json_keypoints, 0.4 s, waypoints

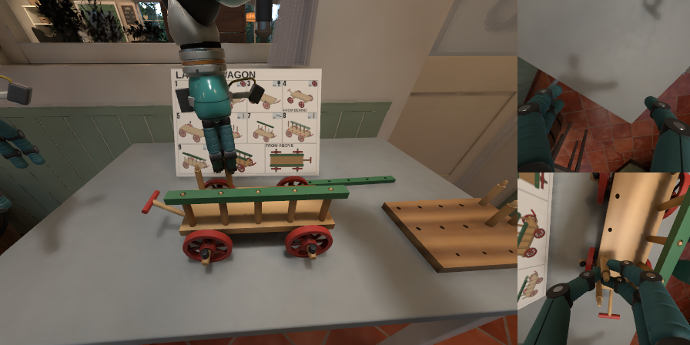R 471 48 874, -6 -5 -100, -96 -26 7, 0, tips 0 -9 145, 12 12 147, -12 2 144. L 439 379 882, 1 0 -100, -85 -53 0, 118, tips 0 69 145, 12 -67 147, -12 -67 147. Base. Head -3 36. Camera 196 -5 1050, 81 -4 -58, -5 -100 0
{"right": {"points": [477.7, 54.0, 993.2, 480.6, 50.3, 872.9, 461.3, 45.2, 874.3], "thumb": [0.0, -9.2, 145.2], "index": [11.5, 12.0, 146.8], "middle": [-11.5, 2.3, 143.9]}, "left": {"points": [437.9, 379.5, 1001.6, 380.3, 342.2, 881.3, 497.2, 416.1, 882.0], "thumb": [0.0, 68.7, 145.4], "index": [11.5, -66.7, 146.7], "middle": [-11.5, -66.8, 146.6]}, "base": [0.0, 0.0, 0.000], "head": [-0.051, 0.620]}

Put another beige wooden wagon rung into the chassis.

{"right": {"points": [475.2, 51.3, 989.4, 478.3, 50.8, 869.1, 459.0, 45.7, 870.3], "thumb": [0.0, -2.8, 142.7], "index": [11.5, 1.4, 142.8], "middle": [-11.5, 1.6, 143.2]}, "left": {"points": [437.9, 379.6, 1001.3, 380.2, 342.3, 881.0, 497.3, 416.2, 881.6], "thumb": [0.0, 68.3, 145.4], "index": [11.5, -66.5, 146.7], "middle": [-11.5, -66.6, 146.7]}, "head": [-0.053, 0.619]}
